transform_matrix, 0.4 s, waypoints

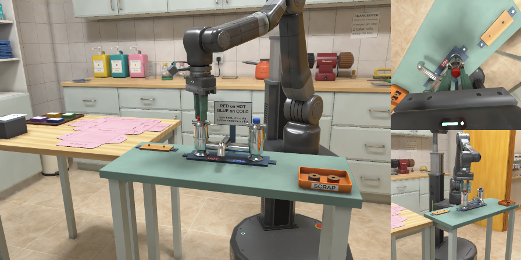R 307 -447 956, 0 0 -100, -93 -36 0, 21. Camera 1239 -562 1175, -96 10 -27, 11 99 -3
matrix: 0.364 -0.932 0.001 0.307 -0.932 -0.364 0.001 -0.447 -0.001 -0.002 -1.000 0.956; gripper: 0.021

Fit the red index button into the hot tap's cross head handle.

matrix: 0.364 -0.931 0.001 0.307 -0.931 -0.364 0.004 -0.447 -0.003 -0.002 -1.000 0.957; gripper: 0.037
